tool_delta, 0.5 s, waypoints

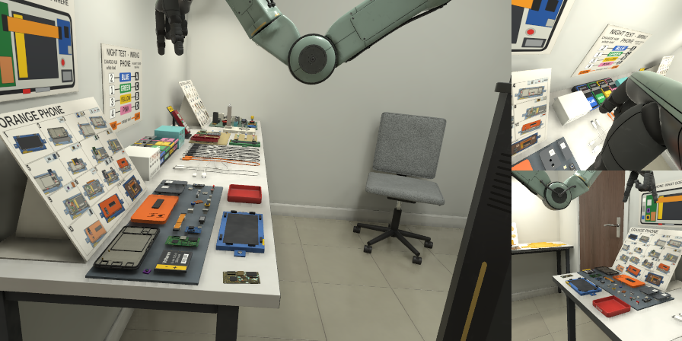R -213 -30 925, 0 100 0, -52 0 85, 79, tips 20 -12 148, 20 119 150, 8 52 89, -13 48 80. Base. Camera 376, 2 27 96, 100 -8 0

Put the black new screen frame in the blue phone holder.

R423475562500500469474t500519501i500482500m500500500r500500500 B500500500
